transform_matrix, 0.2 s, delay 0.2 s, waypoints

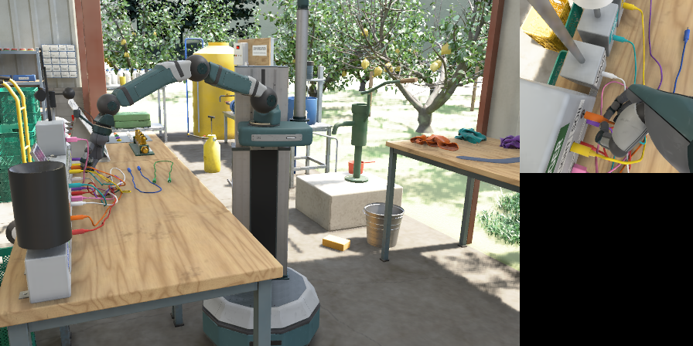R 471 -638 94, 72 -29 -63, -67 -8 -73, 0, tips 17 34 107, 19 54 108, 7 43 69. Base. Camera 2001 -165 482, -96 8 -25, 8 100 1
matrix: -0.157 -0.673 0.722 0.471 -0.954 -0.085 -0.286 -0.638 0.254 -0.734 -0.629 0.094; gripper: 0.000; thumb: 0.017 0.034 0.107; index: 0.019 0.054 0.108; middle: 0.007 0.043 0.069
base: 0.000 0.000 0.000

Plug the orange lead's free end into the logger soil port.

matrix: -0.164 -0.671 0.723 0.471 -0.950 -0.089 -0.299 -0.639 0.265 -0.736 -0.623 0.096; thumb: 0.019 0.046 0.101; index: 0.021 0.044 0.102; middle: 0.007 0.044 0.066
